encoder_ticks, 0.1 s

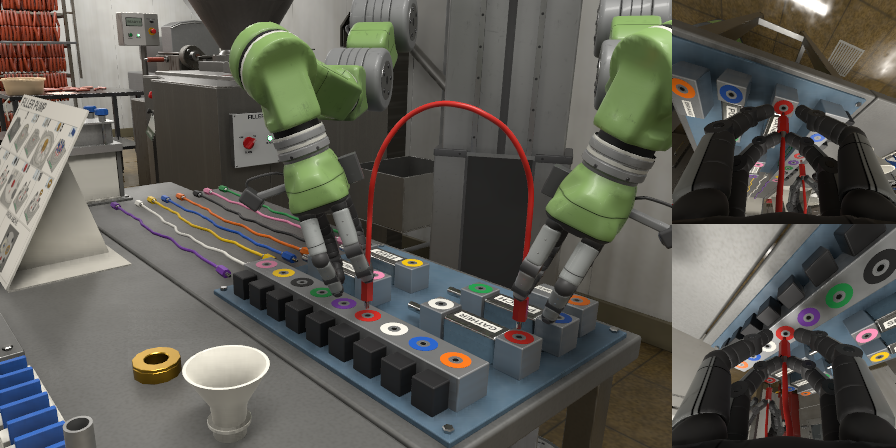R joints -1 19 28 56 150 134 -62, 566 -102 103, -9 33 -94, -95 -31 -2, 22, tips 18 -19 147, 18 19 147, -18 10 146, -18 -9 146. L joints 0 7 46 47 153 129 -54, 551 110 103, -6 -33 -94, 98 -21 1, 23, tips 18 20 146, 18 -19 147, -18 -10 147, -18 9 146. Torso joints 826. Base. Camera 1169 112 355, -89 -34 -29, -36 93 0
2032,2259,2361,2684,3759,3577,1345,22,18,-19,147,18,19,147,-18,10,146,-18,-9,146,2042,2132,2570,2580,3794,3517,1431,23,18,20,146,18,-19,147,-18,-10,147,-18,9,146,826,0,0,2048

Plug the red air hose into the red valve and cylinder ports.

2032,2257,2355,2686,3765,3566,1350,22,18,-20,147,18,19,147,-18,-43,95,-18,43,95,2044,2136,2562,2578,3800,3507,1433,23,18,20,146,18,-19,147,-18,44,93,-18,-44,94,826,0,0,2048
